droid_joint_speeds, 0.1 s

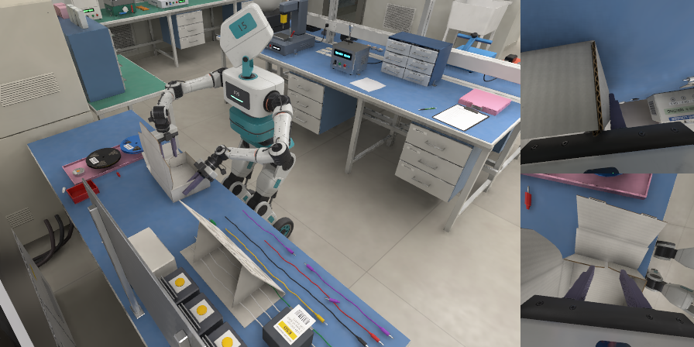R joints 88 13 -83 66 86 -95 -40, 552 -68 880, 0 0 -100, -100 -4 0, 60. L joints 71 47 -96 112 9 -60 87, 608 172 837, 85 -8 -51, 9 100 0, 10. Torso joints 294. Base. Camera 1126 1332 1909, -51 -59 -62, -76 65 0

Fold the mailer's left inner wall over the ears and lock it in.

[0.00, 0.01, 0.00, 0.01, 0.00, 0.00, 0.01, 0.53, -0.02, 0.03, 0.00, 0.02, -0.03, 0.01, 0.01, 0.93, -0.001, 0.000, 0.000, 0.00]
